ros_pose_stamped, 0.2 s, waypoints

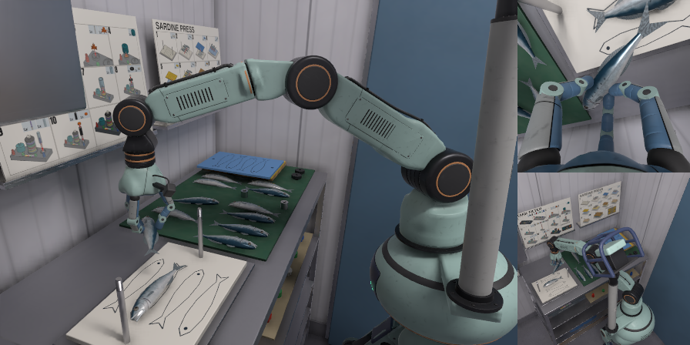R 572 295 996, 0 0 -100, 72 69 1, 20, tips 0 -25 146, 8 12 141, -7 13 141. Base. Camera 123 815 1381, 31 -88 -36, -94 -35 4
pose: {position: {x: 0.5720, y: 0.2954, z: 0.9958}, orientation: {x: 0.391, y: 0.920, z: 0.003, w: 0.002}}
gripper: {position: 0.0200}
thumb: {thumb_x: 0.0000, thumb_y: -0.0250, thumb_z: 0.1459}
index: {index_x: 0.0082, index_y: 0.0120, index_z: 0.1414}
middle: {middle_x: -0.0065, middle_y: 0.0129, middle_z: 0.1410}
base: {forward: 0.0000, left: 0.0000, turn_left: 0.000}

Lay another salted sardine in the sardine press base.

pose: {position: {x: 0.5423, y: 0.3481, z: 0.9745}, orientation: {x: 0.626, y: 0.780, z: 0.002, w: -0.001}}
gripper: {position: 0.0053}
thumb: {thumb_x: 0.0000, thumb_y: -0.0033, thumb_z: 0.1359}
index: {index_x: -0.0025, index_y: -0.0010, index_z: 0.1325}
middle: {middle_x: 0.0024, middle_y: -0.0011, middle_z: 0.1320}
base: {forward: -0.0007, left: -0.0003, turn_left: 0.000}
